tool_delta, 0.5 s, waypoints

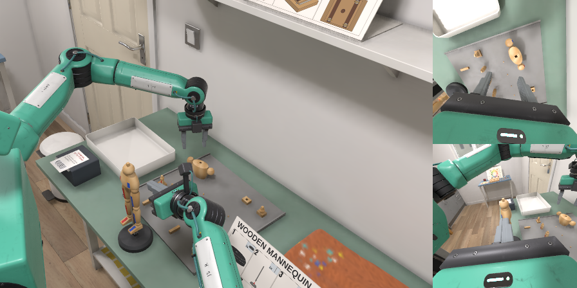R -127 703 756, -65 27 71, 74 0 67, 0. L -35 827 1109, -1 100 0, 98 1 22, 59. Base. Camera 1795, 3 60 80, 100 -5 0

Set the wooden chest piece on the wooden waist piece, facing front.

R500500500 L530530580500500433500 B500500500
